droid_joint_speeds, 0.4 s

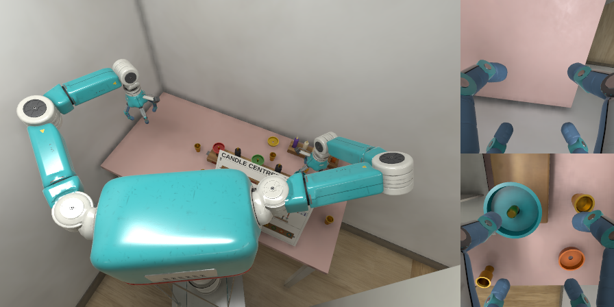R joints 90 111 -124 121 89 -53 99, 270 -517 155, 0 1 -100, 24 -97 -1, 88, tips 0 -51 123, 50 0 123, 0 50 123, -51 0 123. L joints 101 49 -86 86 -72 85 -101, 503 169 335, 1 0 -100, -92 -39 -1, 78, tips 0 45 123, 45 0 123, 0 -45 123, -45 0 123. Torso joints 547. Base. Camera -262 -121 1177, 54 -5 -84, -9 -100 0

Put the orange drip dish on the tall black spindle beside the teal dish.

[-0.22, -0.07, -0.01, -0.80, 0.58, 0.16, -0.98, 0.30, 0.000, 0.000, 0.000, 0.000, 0.000, 0.000, 0.000, 0.000, 0.000, 0.000, 0.000, 0.000, 0.00, 0.00, 0.00, 0.00, 0.00, 0.00, 0.00, 0.38, 0.000, 0.000, 0.000, 0.000, 0.000, 0.000, 0.000, 0.000, 0.000, 0.000, 0.000, 0.000, 0.000, 0.000, 0.000, 0.000]
